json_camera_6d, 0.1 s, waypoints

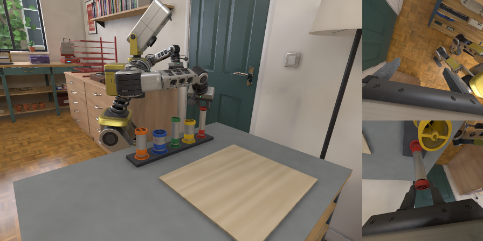R 108 -70 991, 19 53 82, -94 -14 31, 35. L -27 -301 1490, 9 97 21, -65 22 -72, 110. Base. Camera 427, 4 -95 -32
{"right": {"position": [0.108, -0.070, 0.991], "rotation": [-0.282, 0.833, -0.476, -0.941, -0.144, 0.306], "gripper": 0.035}, "left": {"position": [-0.027, -0.301, 1.490], "rotation": [0.752, 0.072, -0.656, -0.653, 0.218, -0.725], "gripper": 0.110}, "base": [0.000, 0.000, 0.000]}

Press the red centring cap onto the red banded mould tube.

{"right": {"position": [0.108, -0.062, 0.993], "rotation": [-0.283, 0.833, -0.474, -0.941, -0.146, 0.305], "gripper": 0.025}, "left": {"position": [-0.026, -0.301, 1.490], "rotation": [0.748, 0.068, -0.660, -0.657, 0.219, -0.721], "gripper": 0.110}, "base": [0.000, 0.000, 0.001]}
